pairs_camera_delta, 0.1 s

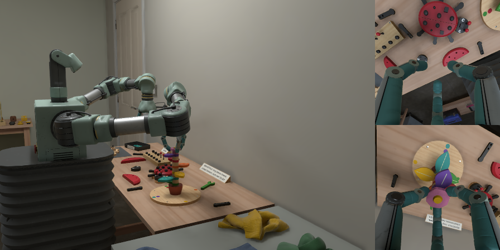R -52 99 1416, 0 99 16, -32 -16 93, 35, tips 0 -25 146, 22 13 146, -23 13 146. L -204 21 1694, -1 99 17, 44 15 -88, 43, tips 0 29 146, 25 -15 146, -25 -14 146. Base. Camera 549, 1 -99 -17

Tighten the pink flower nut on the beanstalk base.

R: position x=-1 y=+0 z=+0 rotation rx=-0.1 ry=+19.2 rz=+3.3 grip=-15 thumb thumb_x=+0 thumb_y=+18 thumb_z=-7 index index_x=-20 index_y=-12 index_z=-10 middle middle_x=+21 middle_y=-12 middle_z=-11 | L: position x=+0 y=+0 z=+0 rotation rx=+0.0 ry=-0.1 rz=+0.0 thumb thumb_x=+0 thumb_y=-1 thumb_z=+0 index index_x=+0 index_y=+0 index_z=+0 middle middle_x=+0 middle_y=+0 middle_z=+0 | base forward=+0 left=+0 turn_left=+0.0
